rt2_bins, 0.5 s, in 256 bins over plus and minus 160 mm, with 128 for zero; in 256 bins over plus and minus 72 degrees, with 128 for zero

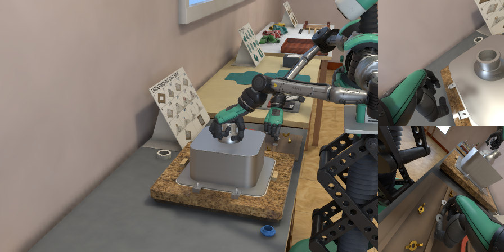R 329 -169 778, 1 0 -100, 0 100 0, 7, tips 18 31 106, 18 62 108, 6 44 68, -10 40 60, -21 39 55. L 419 412 990, 0 0 -100, -100 -9 0, 13, tips 17 -27 106, 17 -67 107, 7 -43 74, -9 -40 66, -21 -39 60. Base. Camera 144 1618 1513, 29 -89 -36, -95 -31 0

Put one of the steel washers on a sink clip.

0 128 128 147 128 128 128 255 128 128 128 128 128 128 128 128 125 128 128 127 128 129 126 128 128 128 128 128 128 220 128 128 128 128 128 128 128 128 128 128 128 128 128 128 128 128 128 128
